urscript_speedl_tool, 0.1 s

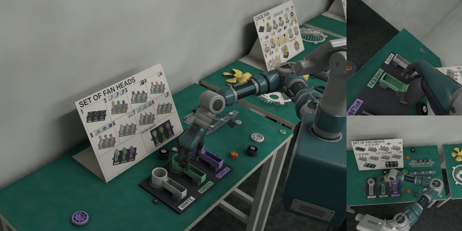R 133 955 1094, 2 100 -2, -67 -1 -74, 42, tips 15 18 125, 24 75 126, 7 75 125, -10 40 66, -22 39 60. Base. Camera 1035, 4 57 82, 100 -7 0

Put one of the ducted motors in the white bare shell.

speedl(in_tool([0.000, 0.000, 0.000, 0.00, 0.00, 0.00]), a=5)
rq_move(142)
set_thumb([-0.001, -0.010, 0.000])
set_index([0.000, 0.021, 0.000])
set_middle([0.000, -0.011, 0.000])
set_ring([0.000, 0.000, 0.000])
set_little([0.000, 0.000, 0.000])
set_base([0.000, 0.000, 0.00])
